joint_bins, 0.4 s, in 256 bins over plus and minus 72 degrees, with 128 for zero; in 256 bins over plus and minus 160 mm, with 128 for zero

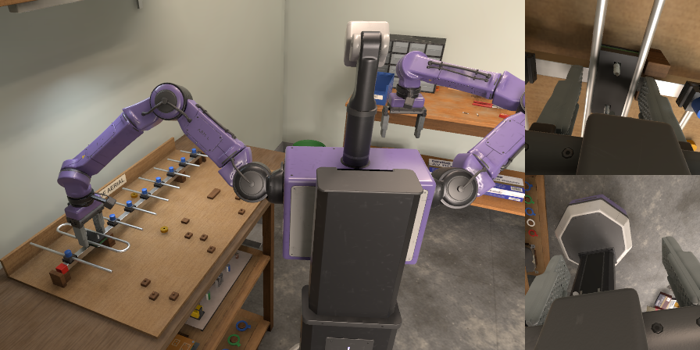R joints 151 51 60 117 -12 -114 95, 381 -188 300, 0 0 -100, 0 -100 0, 94. L joints 153 41 -86 90 48 -60 -21, 94 733 79, 0 1 -100, 94 -33 0, 58. Torso joints 645. Base. Camera -814 158 859, 85 6 -52, 7 -100 -1

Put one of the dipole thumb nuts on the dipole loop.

128 128 128 128 128 128 128 255 123 118 132 127 131 117 152 104 128 128 128 128
